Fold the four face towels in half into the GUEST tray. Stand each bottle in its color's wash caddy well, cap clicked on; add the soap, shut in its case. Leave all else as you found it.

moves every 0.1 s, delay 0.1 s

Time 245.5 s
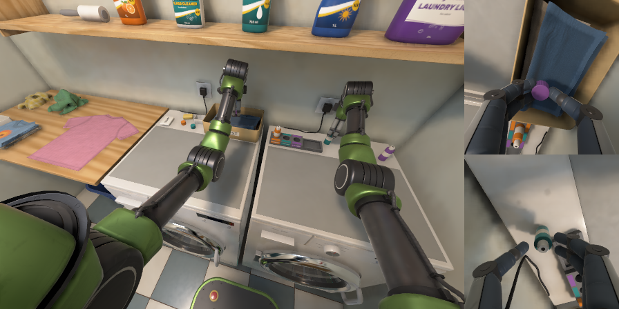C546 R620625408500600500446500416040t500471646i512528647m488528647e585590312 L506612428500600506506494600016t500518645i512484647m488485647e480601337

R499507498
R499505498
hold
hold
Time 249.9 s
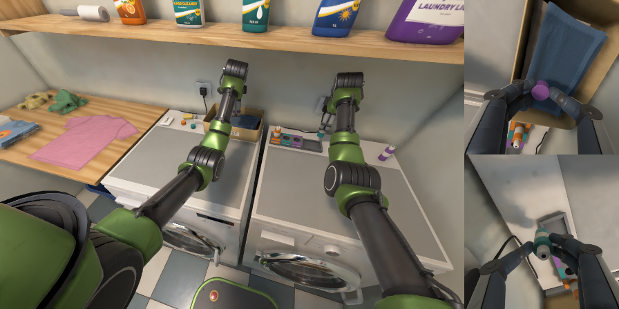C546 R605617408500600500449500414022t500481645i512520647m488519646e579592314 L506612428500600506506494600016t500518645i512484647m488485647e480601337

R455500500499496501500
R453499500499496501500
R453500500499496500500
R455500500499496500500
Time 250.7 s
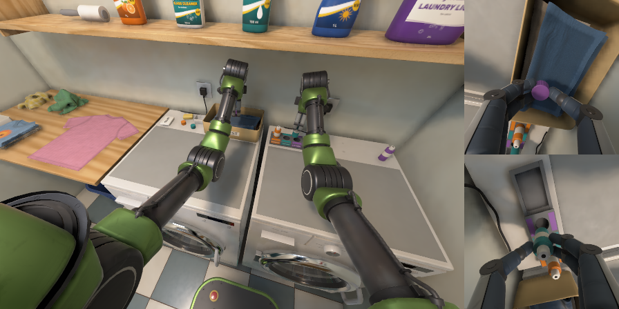C546 R576618409499600498458497409022t500481645i512520647m488519646e564596315 L506612428500600506506494600016t500518645i512484647m488485647e480601337

R483501500
R488501500500499500500
R492502500
R494502499
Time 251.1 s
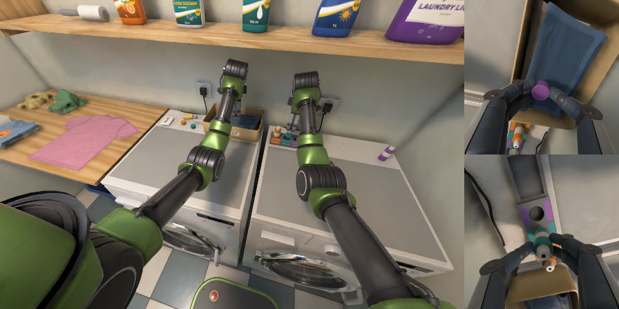C546 R570618409499600497459497409022t500481645i512520647m488519646e560596315 L506612428500600506506494600016t500518645i512484647m488485647e480601337

R495502499
R497501499
R498501499
R499500499
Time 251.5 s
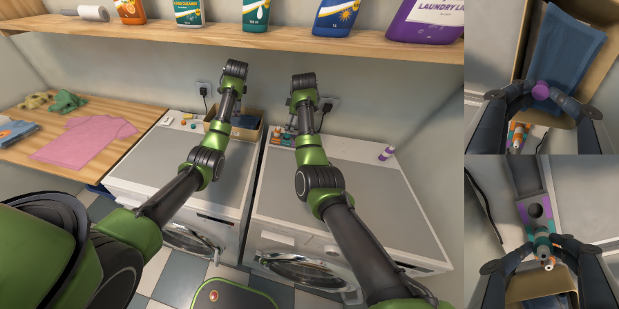C546 R568619410499600497459497409022t500481645i512520647m488519646e559596315 L506612428500600506506494600016t500518645i512484647m488485647e480601337

hold
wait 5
R501499499t500507498i500492497m500493498
hold
hold
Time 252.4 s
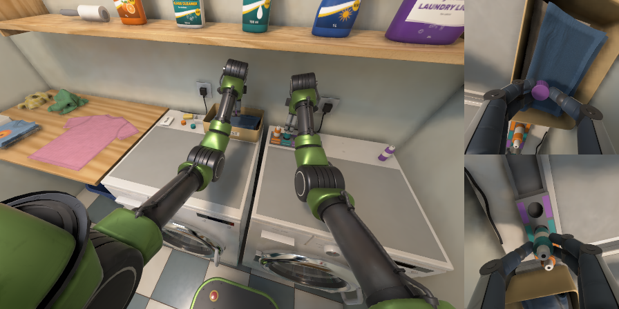C546 R568620410499600497459497409022t500480645i512519647m488519646e559596315 L506612428500600506506494600016t500518645i512484647m488485647e480601337

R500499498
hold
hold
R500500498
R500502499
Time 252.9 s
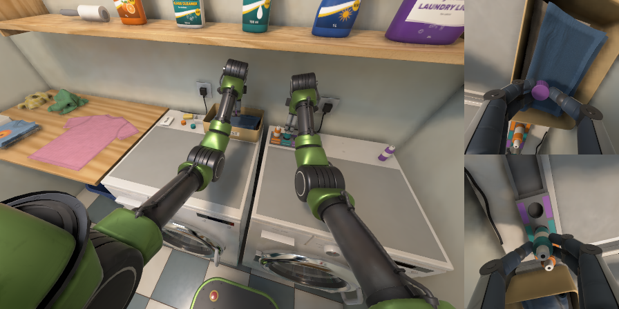C546 R568620410499600497459497409022t500480645i512519646m488519646e559596315 L506612428500600506506494600016t500518645i512484647m488485647e480601337

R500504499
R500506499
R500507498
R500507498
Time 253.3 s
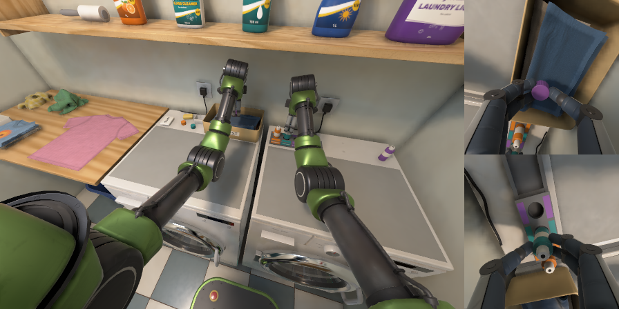C546 R568621410499600497459497409022t500480645i512519646m488519646e559597314 L506612428500600506506494600016t500518645i512484647m488485647e480601337

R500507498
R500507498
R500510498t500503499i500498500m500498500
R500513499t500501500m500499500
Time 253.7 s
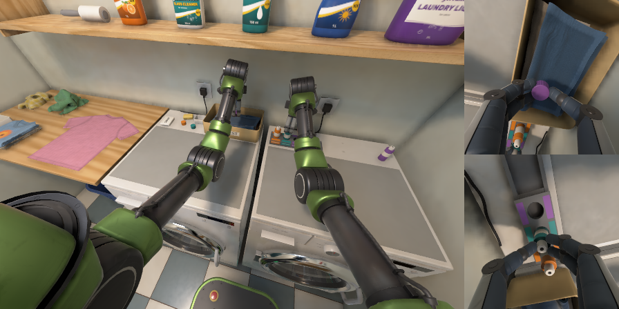C546 R568622410499600498459498409012t500486643i512515645m488516645e560598314 L506611428500600506506494600016t500518645i512484647m488485647e480601337

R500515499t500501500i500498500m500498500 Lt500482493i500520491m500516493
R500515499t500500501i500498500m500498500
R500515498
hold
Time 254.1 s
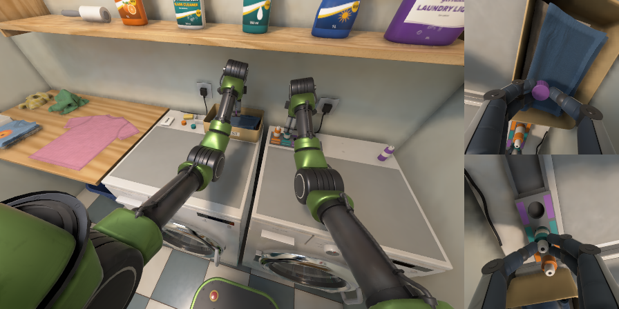C546 R568623411499600499459499409014t500487642i512517646m488518646e560598315 L506612429500600506506494600016t500518645i512484646m488485646e480601338

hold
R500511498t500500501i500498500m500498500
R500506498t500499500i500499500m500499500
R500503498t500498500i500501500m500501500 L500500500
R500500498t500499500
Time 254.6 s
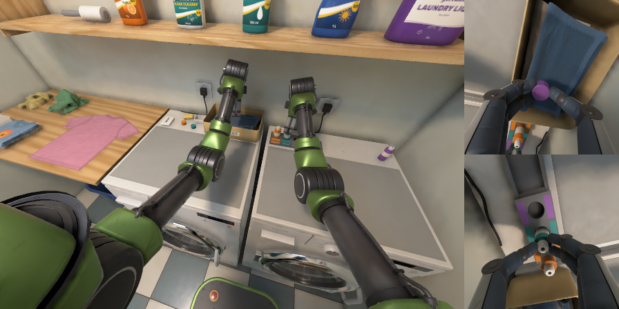C546 R568623411499600499459498409014t500487642i512518646m488519647e560598315 L506612429500600506506494600016t500518645i512484646m488485646e480601338

R500498498t500498501i500502500m500502500
R500497497t500499501i500501500m500501500
R500496497t500488502i500511500m500510500
R500495498t500483502
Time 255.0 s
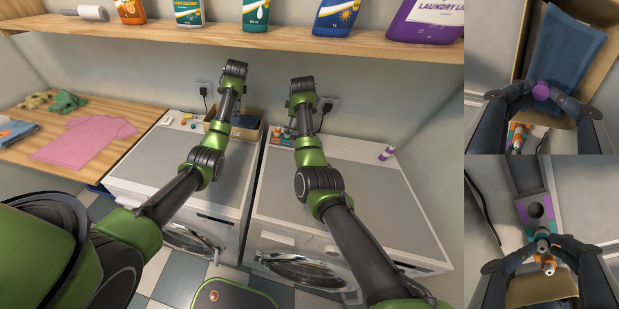C546 R568622410499600498459497409017t500485643i512519646m488520647e559597314 L506612428500600506506494600016t500518645i512484646m488485646e480601337

R500493498t500485502m500508500
R500492499t500492502
hold
R500496499
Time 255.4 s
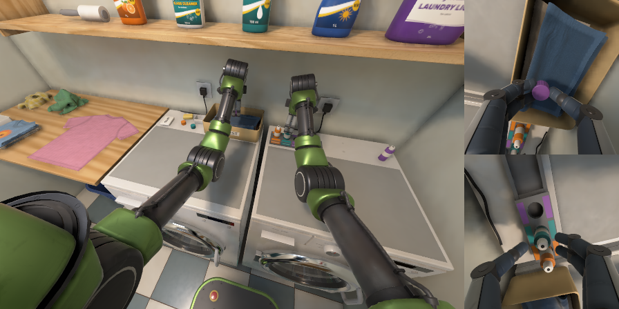C546 R568620410499600497459497409042t500470645i512529646m488529647e559597314 L506612428500600506506494600016t500518645i512484646m488485646e480601337

hold
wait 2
R500498498
R500497498i500500501
R500496498
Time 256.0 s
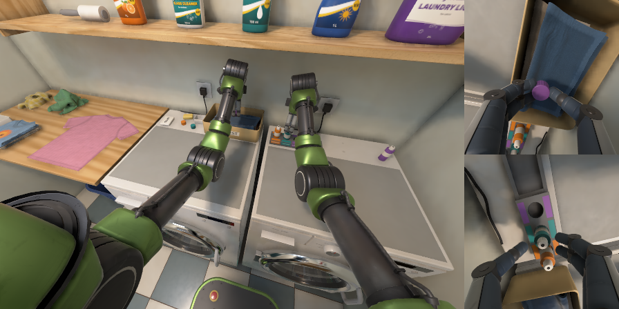C546 R568620410499600497459497409043t500470646i512529646m488529647e559596315 L506612428500600506506494600016t500518645i512484646m488485646e480601337

R500495499
R501494499
R501494498
R502493498
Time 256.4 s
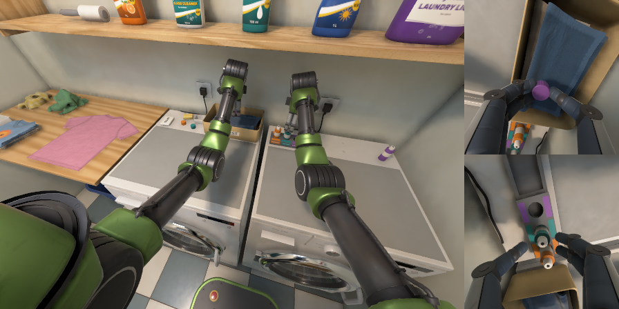C546 R568618410499600498459497409043t500470646i512529647m488529647e559595315 L506612428500600506506494600016t500518645i512484646m488485646e480601337

R502493498
R503493498
R504494497500501500500
R509493495500502500500
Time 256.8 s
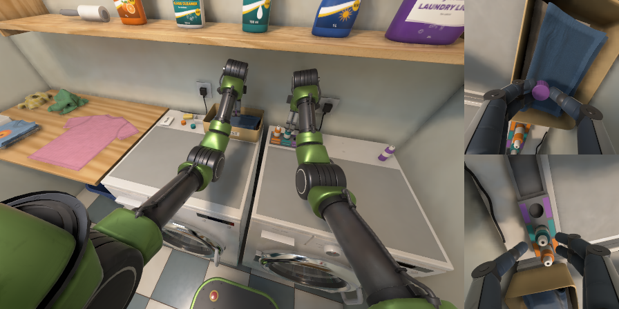C546 R569616410499600497459497409043t500470646i512529647m488529647e560594315 L506612428500600506506494600016t500518645i512484646m488485646e480601337

R515493493501503500500
R525493491501504499500
R534494488501505499500
R542494485500505500500
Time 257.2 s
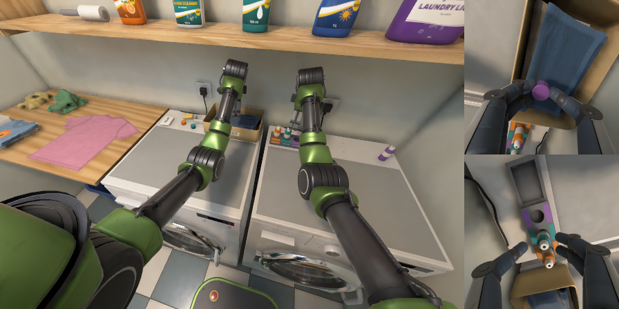C546 R575614408499600498456498410043t500470646i512529647m488529647e563596315 L506612428500600506506494600016t500518645i512484646m488485646e480601337

R548495483500505500500
R553494482501504500500
R556495481501505499500
R558496481501505499500
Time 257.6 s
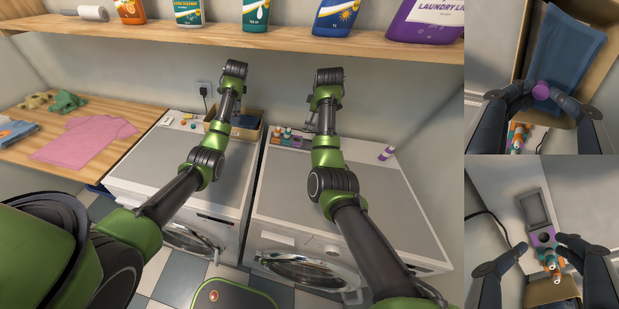C546 R591612402499600499451499413043t500470646i512529647m488529647e572599312 L506612428500600506506494600016t500518645i512484646m488485646e480601337

R557497481500505499500
R555498482500505500500
R554499483500505500500
R554499484500507500500
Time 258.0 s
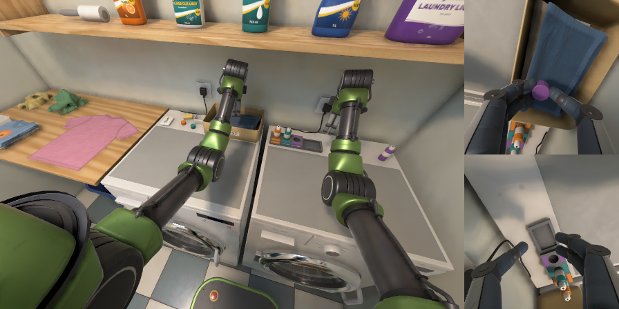C546 R609612397500600499446499416043t500470646i512529647m488529647e580599310 L506612428500600506506494600016t500518645i512484646m488485646e480601337

R556499484500507499500
R558500483500508499500
R559501482500508500500
R559501482501508500500
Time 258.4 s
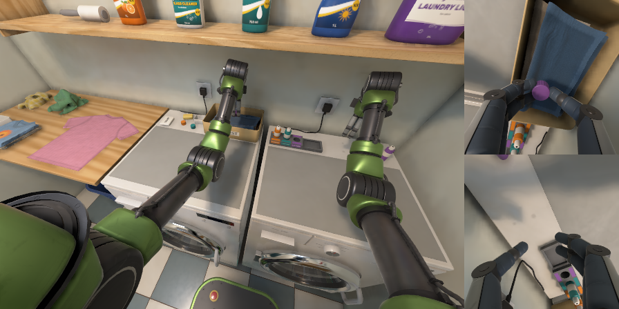C546 R631612391500600499439499421043t500470646i512529647m488529647e592597307 L506612428500600506506494600016t500518645i512484646m488485646e479601337

R558501483501508500500
R555501484500508499500
R550502486500508499500
R542502488500507499500
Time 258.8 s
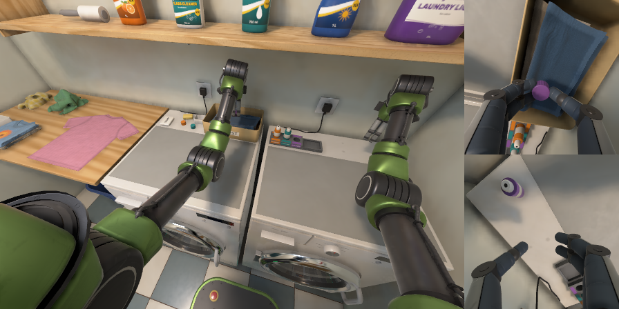C546 R648613387500600500432499427043t500470646i512529647m488529647e599594305 L505612428500600506506494600016t500518645i512484646m488485646e479601337

R536502489500506500500
R529502491500505500500
R524503492
R519504494501503499500
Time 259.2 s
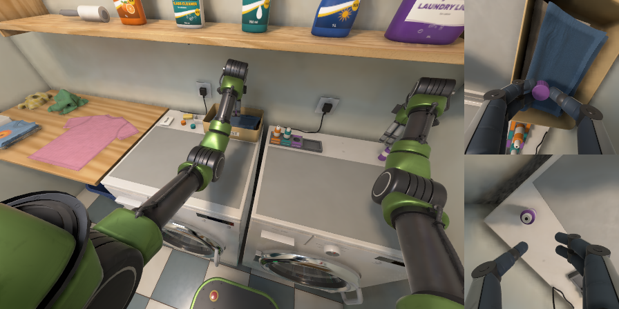C546 R663614383499600499426499433043t500470646i512529647m488529647e607587303 L505612428500600506506494600016t500518645i512484646m488485646e479601337

R516505495
R513505496500502499500
R510504496500502500500
R508503497
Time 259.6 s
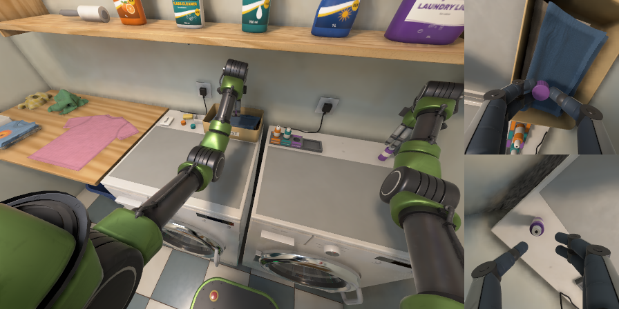C546 R669616382500600500425500434043t500470646i512529647m488529647e609586302 L505612428500600506506494600016t500518645i512484646m488485646e479601337

R506503497
R504502498
R502502498500501499500
hold
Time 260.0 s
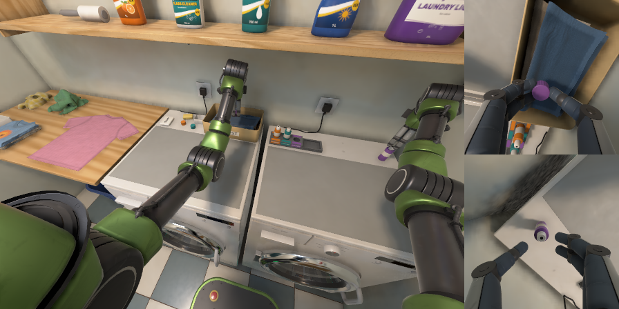C546 R672617381500600500424499435043t500470646i512529647m488529647e610584301 L505612428500600506506494600016t500518645i512484646m488485646e479601337

hold
R499499498
hold
hold
hold
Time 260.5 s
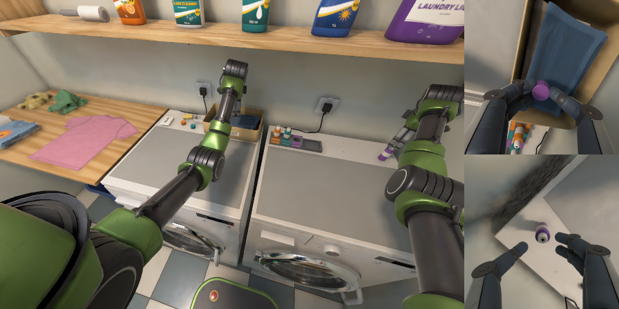C546 R672618381500600499423500436043t500470646i512529647m488529647e610584301 L505612428500600506506494600016t500518645i512484646m488485646e479601337

hold
R497498499
hold
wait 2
R498500498
